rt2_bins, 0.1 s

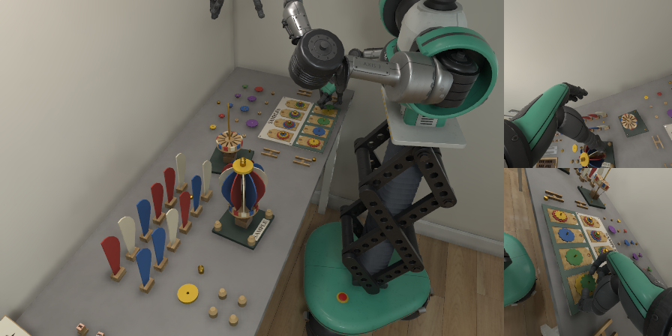R 192 -369 29, -3 4 -100, 87 49 -1, 18, tips 17 23 107, 17 68 108, 6 45 63, -10 42 56, -22 42 51. L 499 -15 542, 0 0 -100, -100 0 0, 96, tips 15 12 123, 21 -106 124, 4 -106 125, -13 -107 122, -28 -104 102. Base. Camera 343 1046 975, 8 -73 -68, -99 -12 0

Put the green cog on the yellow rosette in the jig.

0 128 128 127 128 128 128 246 128 128 128 128 128 128 128 128 128 128 128 128 128 128 128 128 128 128 128 128 128 0 128 128 128 128 128 128 128 128 128 128 128 128 128 128 128 128 128 128
